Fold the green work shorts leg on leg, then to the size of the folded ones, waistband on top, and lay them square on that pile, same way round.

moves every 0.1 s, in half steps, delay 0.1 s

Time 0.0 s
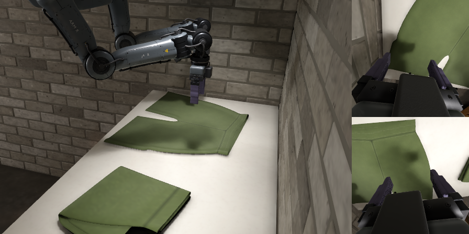C526 R524615531500600500471500404094e440574503 L533620633500600500471500404094e446583619

hold
R496502493500504500500 L500500494500504500500
R490502483500512500496 L499502481500512500496
R483504474500518500500 L496504470500516500500
R480506469500522500500 L496504463500518500494
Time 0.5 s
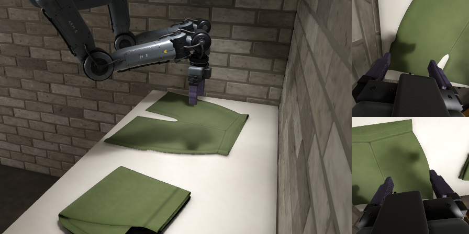C526 R522615529500600500465500406090e438575502 L533620631500600500465500406094e445583618

R478506467500524500500 L497502462500522500500
R478506462500526500495 L500502458500526500496
R474508459500528500500 L498502456500526500500
R472508459500530500496 L496504451500528500497
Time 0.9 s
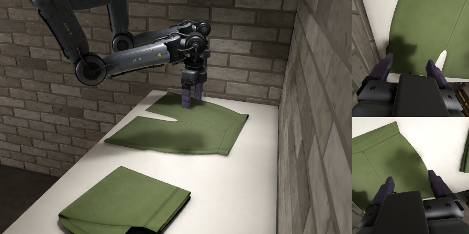C526 R517616521500600500448500415085e434578497 L532621622500600500449500414084e444583617

R472506454500532500500 L496504449500528500500
R472508452500532500497 L497504447498530499497
R470508452499534502500 L497504445498532499500
R468510451499536502497 L495504444500532500496
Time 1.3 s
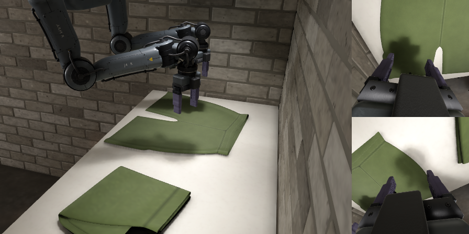C526 R511618511500600500429500430078e427580491 L531622610500600500431500427078e442583614

R469508449500536500500 L498504443500532500500
R467508449500536500496 L496506443500532500497
R467510449500536500500 L496504441500534500500
R467510449500536500497 L496504441500534500497
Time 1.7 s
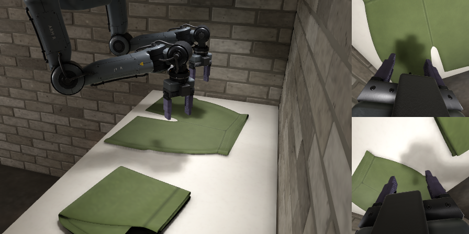C526 R503620498500600500411500455071e418581484 L530623596500600501414500450071e443583612

R469508449500536500500 L496504443500532500500
R469508449499536502496 L496504443500532500496
R469508449499534502500 L497504445498532499500
R470508452498534499500 L497504445498532499497
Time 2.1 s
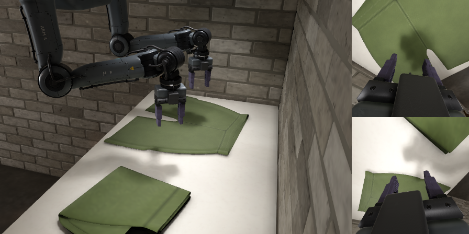C526 R496622487500600500402500481064e411582480 L530624584500600500404500472064e444583609

R470508454498532499500 L497504447500532500500
R472508454500532500495 L498504449500530500500
R475508457500530500500 L498504451500526500500
R476508460500528500500 L494504455499526502496
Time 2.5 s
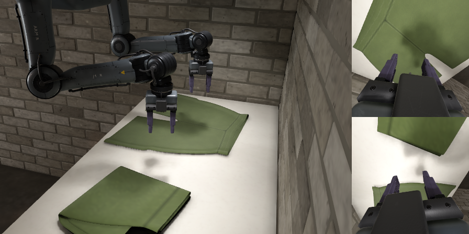C526 R491624478500600500400500503059e406582477 L529625573500600500400500492061e446583607

R476506462500526500500 L498502458499524502500
R478506467500524500496 L499502462500522500500
R482506470499522502500 L497502466500520500500
R483506474499518502500 L496502470500518500500
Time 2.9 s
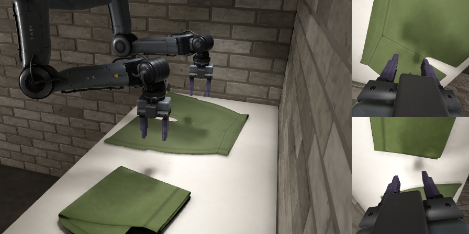C526 R486625470500600500402500522055e402582477 L528625564500600501401500510057e448583604

R489502480500512500500 L500500477498512499500
L500502492498504499497
R500500500
hold
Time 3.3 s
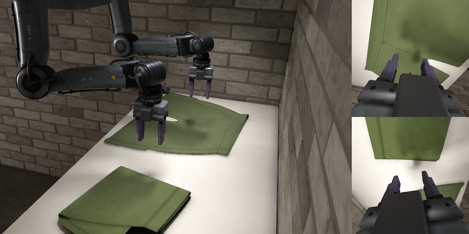C526 R484625467500600500404500529055e400582476 L528626561500600500402500517057e449582602

hold
hold
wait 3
B501499504
B503497511
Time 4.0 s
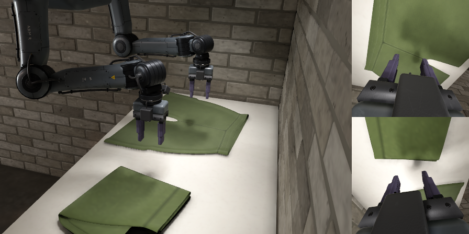C526 R484626467500600500404500529055e400582476 L528626561500600500402500517054e449582602

B505494519
B507492526
B509490532
B512488539
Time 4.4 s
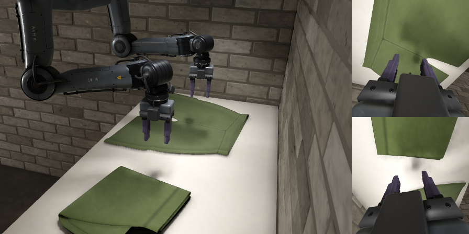C526 R489626468500600500403500524055e405582473 L529626564500600500401500512054e448582602

B514486545
B515485551
B516483557
B518482562
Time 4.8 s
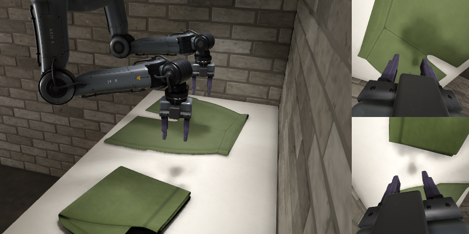C526 R507626474500600500400500508055e426582464 L531626574500600500400500496054e444582598

B520480567
B521479571
B522479574
B523478577
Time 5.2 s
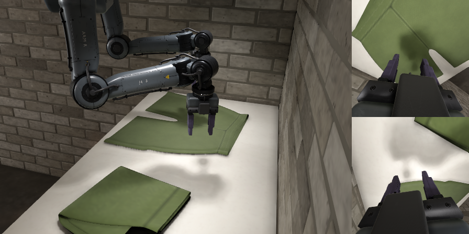C526 R526626483500600500400500490055e445582459 L531626586500600500402500478054e442582594

B523477580
B524476581
B524476582
B525476583
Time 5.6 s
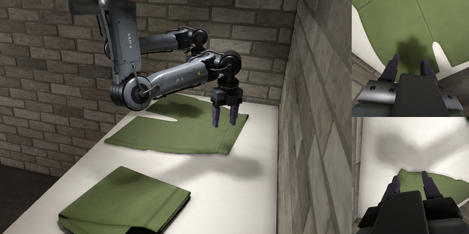C526 R547626500500600500406500467055e475582458 L527626602500600500410500456054e439582589

B525477583
L500500500 B525477582
B524477580
B523477578
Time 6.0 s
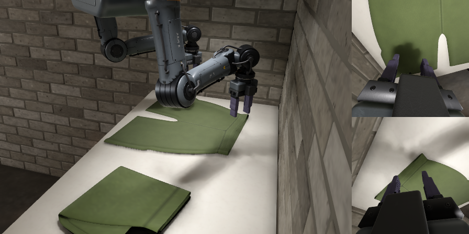C526 R565626524500600500417500444055e506582465 L520626618500600500425500434054e438582582

B522478575
B521479572
B520480569
B518481564
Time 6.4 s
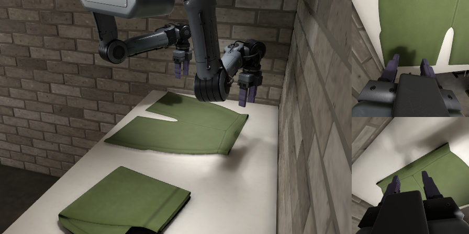C526 R575626549500600500432500426055e531582477 L510626629500600500442500419054e439582576

B517483558
B516484553
B514486548
B511488541
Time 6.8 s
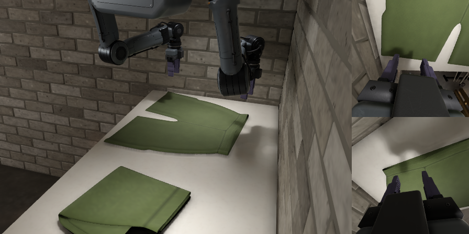C526 R579626570500600500447500415055e549582491 L501626637500600500458500409054e440582571

B509490534
B508491528
B506493521
B504496514
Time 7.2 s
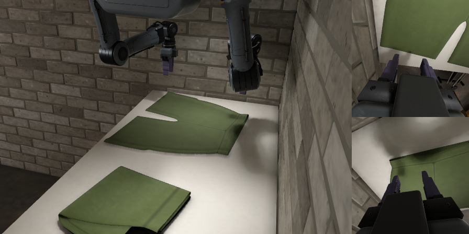C526 R580626582500600500457500410055e558582501 L494626640500600500468500405054e441582568

B502498507
hold
hold
hold
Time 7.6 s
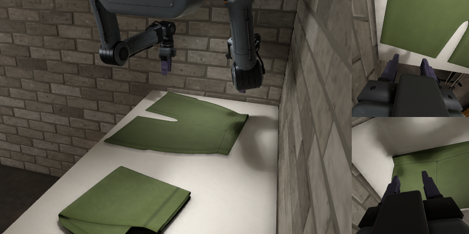C526 R580625585500600500459500409055e561582503 L493626641500600500470500404054e441582568

hold
hold
E496500
E476501
E446502
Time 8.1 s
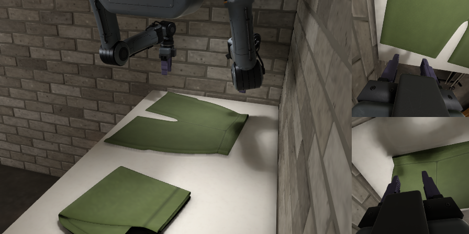C526 R580625585500600500459500409055e561582503 L493626641500600500470500404054e441582568

E415503
E397504
E399504
E421503
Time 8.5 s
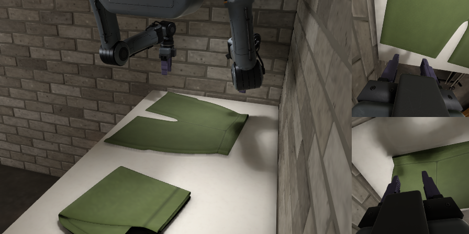C526 R580626585500600500459500409055e561582503 L493626641500600500470500404054e441582568

hold
hold
hold
hold
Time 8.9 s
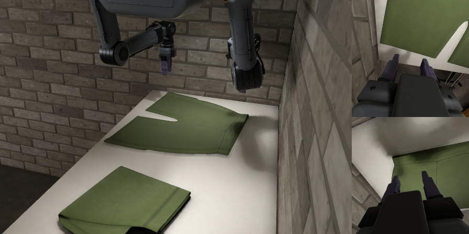C526 R580626585500600500459500409055e561582503 L493626641500600500470500404054e441582568

hold
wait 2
R502508504 L501506508
R503514507 L504510518500502500500
R505518511 L503514525500504500500
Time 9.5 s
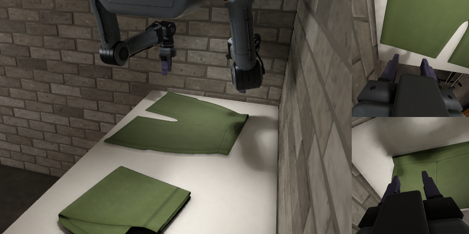C526 R580626585500600500459500409055e560582504 L493626642500600500470500404054e442582568

R507520510 L504516524500504500500
R507524510 L505518526500504500500
R507526510 L504522529500504500500
R505530511 L505524531500504500500
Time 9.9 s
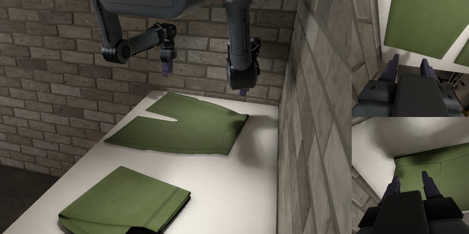C526 R582632588500600500459500409055e555583508 L494630648500600500467500406054e444581574

R505532511 L504526529500504500500
R505532511 L504528529502506499500
R507532510 L504530529502506499500
R506534508 L505532526500504500500
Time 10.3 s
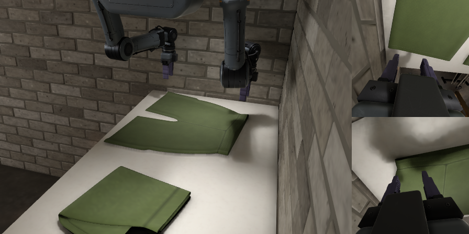C526 R583638590499600500459500409055e551583511 L495636654500600500464500407054e445580579

R504534509 L504532524500504500500
R503534507 L503534521500506500500
R502534505 L502534519500506500500
R502534505 L504536518
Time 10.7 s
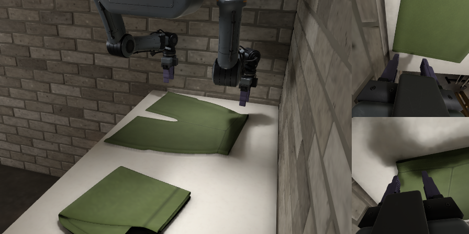C526 R584645592500600500459500409055e546583516 L496643659500600500461500408054e446578585

R502534505 L504538518
R502534505 L503538516
R502534504 L501536513
R501532502 L501534508
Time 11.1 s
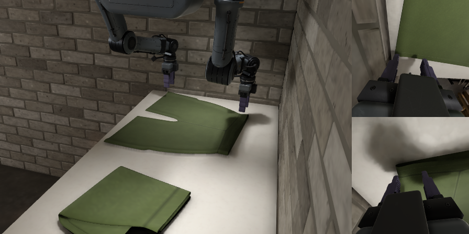C526 R584653593500600500459500409055e541583520 L496651663500600499459499409054e447575591

R502530499 L500534504
R501526502 L501532502
R501524502 L501530502
R500520500 L501524502
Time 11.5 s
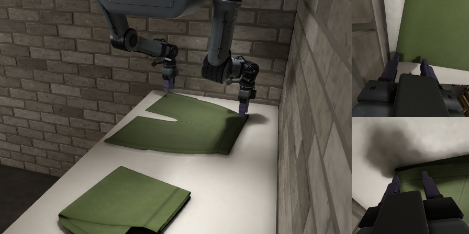C526 R584660594500600500459500409055e538582524 L496660664500600499459499409054e449573595

R499518498 L500520500
L499512498
L500504500
hold
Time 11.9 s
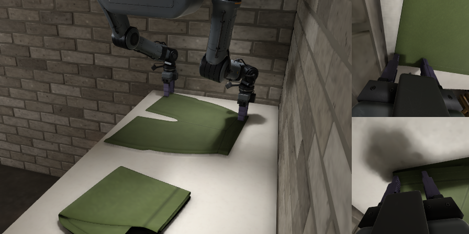C526 R584663593500600500459500409055e537582525 L496663664500600499459500409054e449572596

hold
R500504500 L500502500
R500506500 L500506500
R500508500 L500506500
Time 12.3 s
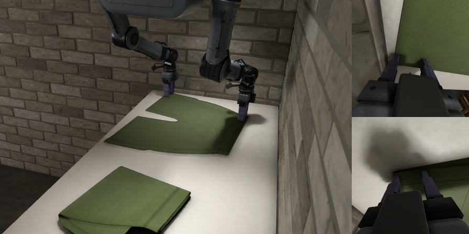C526 R584664593500600500459500409055e537582525 L496664664500600500459500409054e449572597

R500508500 L500508500
R500506500 L500508500
R500506500 L500506500
hold
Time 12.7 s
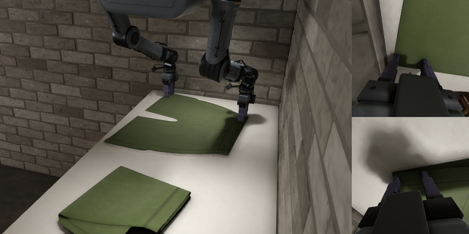C526 R584665593500600500459500409055e537581526 L496665664500600500459500409054e450571598

R500506500
hold
hold
R500506500500500500494 L499504498500500500495
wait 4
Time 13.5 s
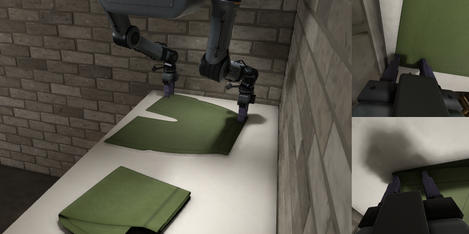C526 R584665594500600500459500409049e537581526 L497665665500600500459500409049e450571598

L499504498
R498506496500500500496 L498504496500500500496
R498506495 L498504495
R497506493500500500494 L497504493500500500494
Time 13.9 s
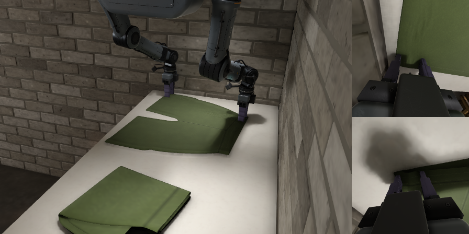C526 R584665594500600500459500409046e537581526 L497665665500600500459500409046e450571598

R496506491 L496504491
R496506491499500498495 L494504492500500500496
R495506489 L494504492
R496508491500500500495 L494504492500500500495
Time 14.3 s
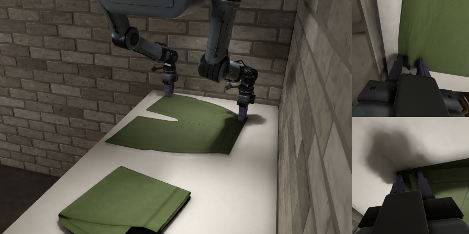C526 R584665593500600500459501409035e536582525 L496665663500600500459500409036e449572596

R496508491 L494504492
R495506489498500501495 L494504492500500500495
R497506488 L496504491
R498508490500500500496 L494504492500500500496
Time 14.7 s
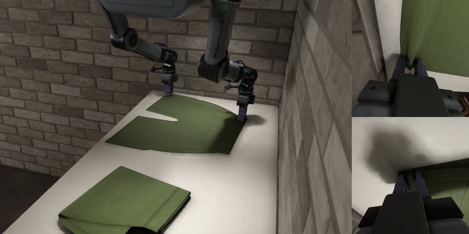C526 R583665592500600500459500409026e535582524 L496665662500600500459500409026e448573595

R497506488 L494504492
R497506488498500501494 L494504492498500501495
R497508488 L496504491
R498508490497500499495 L496504491500500500494
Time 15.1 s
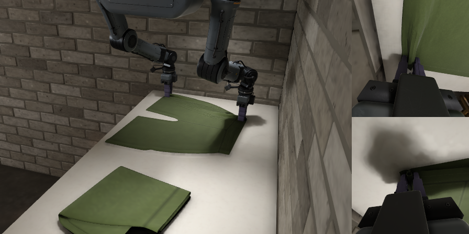C526 R583665591500600501459500409017e535582523 L495665661500600500459500409018e447574594

R496508486
R496508486500500500493 L494504492499500503493
R494508487500500500493 L493504490499500503493
R494508487498500501500 L493504490500500500495
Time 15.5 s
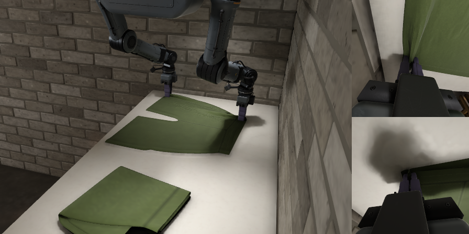C526 R583664590500600501459501409007e534582522 L495665660500600500459500409011e447575592

R496508486 L494504492500500500495
R497508488 L495504494498500501495
hold
hold
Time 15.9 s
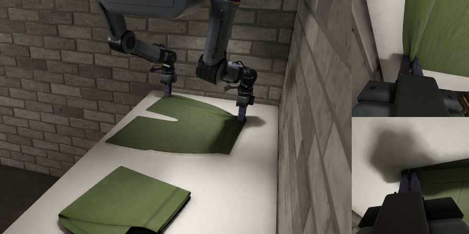C526 R582664589500600501459501409007e534582521 L494665660500600500460500409010e446575591

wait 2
Re512504483
Re519506474
Re517504475
R497506493 L496500495
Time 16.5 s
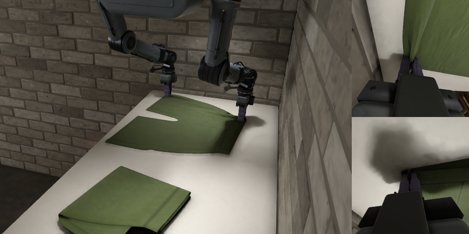C526 R582664589500600501459501409007e536583518 L495665660500600500459500409010e446575592

R497500493e506502484 L495486494502500499500
R497494493500500500500e505502482 L495474494
R498488495 L497466493
R499482498502500499500 L498458495502500499500
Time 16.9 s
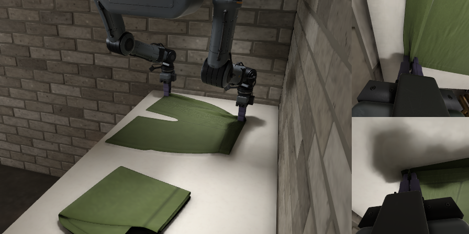C526 R582664588500600501459501409006e537583514 L494662658500600501459501409010e444577589

R499480498502500499500 L496454491
R498480495502500499500 L495454485502500499500
R497478497504500498500 L495450485
R497478497504500498500 L494448481504500498500
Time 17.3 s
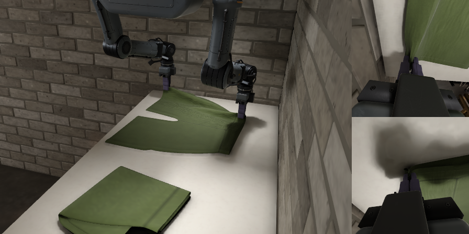C526 R581660588501600502459502409006e537583512 L493652656501600502459503409010e442579583

R498478495505500498500 L491446475505500498500
R498478490507500497500 L488446468505500498500
R496476491507500497500 L484446465505500498500
R496478491505500498500 L483448462507500497500
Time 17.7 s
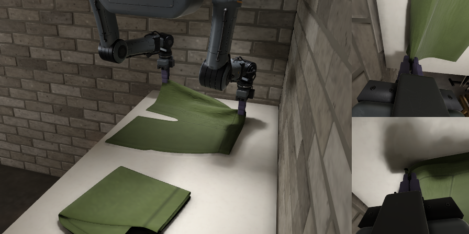C526 R581654586503600506459507409006e535583507 L491640651503600506460507409010e438582574

R495480489505500498500 L483450457507500497500
R495480489507500497500 L482454455505502498500
R495482489507500497500 L480458456505502498500
R496484491507500497500 L481462458505500498500
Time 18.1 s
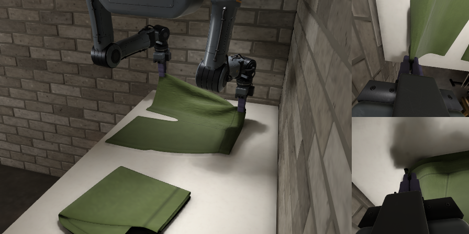C526 R579649584505599512459513410006e530582501 L487627641506599512459513410010e432584559

R495486489505500498500 L480468456505500498500
R495486489505500496500 L481472458505500498500e460498461
R496488491505500496500 L481474458505500498500e460496465
R496490491505500498500 L483478462504500498500e467494466
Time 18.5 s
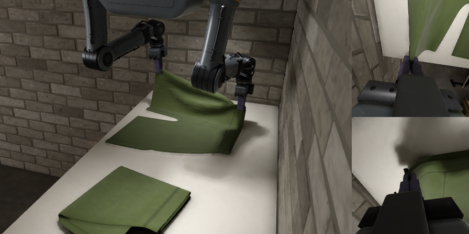C526 R578646582507598516460517410006e528582498 L483621632507598516460518410010e427583552

R499492492 L485482467504500498500e473494470
R499494494502500499500 L489488474e479494479
R499498498502500499500 L495494489e491498489
L499498498e499500498
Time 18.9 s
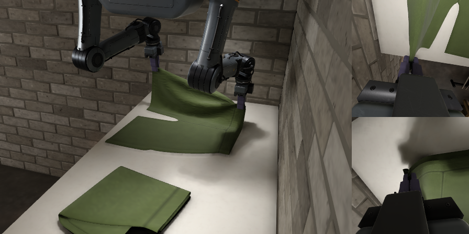C526 R578644580508598519460520411006e525581495 L480617625509598519460521411010e420582545

R500500500 Le502500499
hold
hold
hold
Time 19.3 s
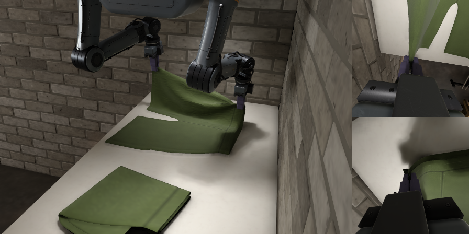C526 R577645580508598519460521411006e524581495 L480617625508598519460520411010e420582545

hold
hold
hold
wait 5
B498500500
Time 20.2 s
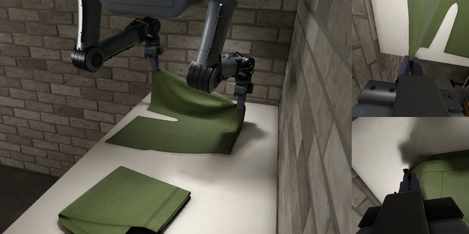C526 R578645580508598519460521411006e524581495 L480617625508598519460520411010e420582545

B489500500
B475500500
B461500500
B450500499
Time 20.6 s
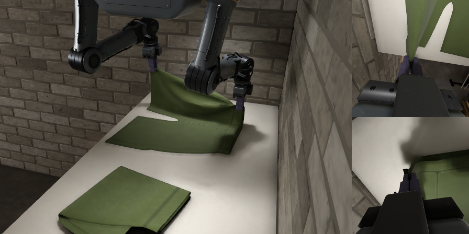C526 R575644574509598519460521411006e522581491 L477617618508598519460520411010e419582541

B443500499
B441500500
B442500500
B448500500
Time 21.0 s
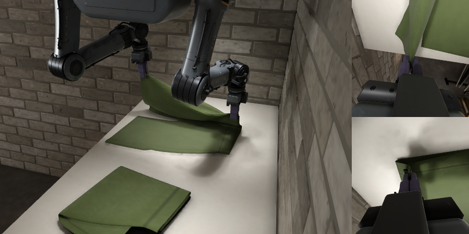C526 R563645548508598519460521411006e510581463 L465617593508598519460520411010e406582513

B458500500
B471500500
B486500499
hold
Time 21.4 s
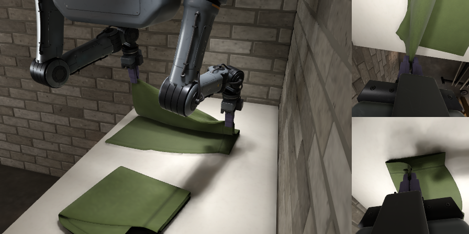C526 R557645534508598519460521411006e504581450 L459617579508598519460520411010e400582501

hold
hold
hold
hold
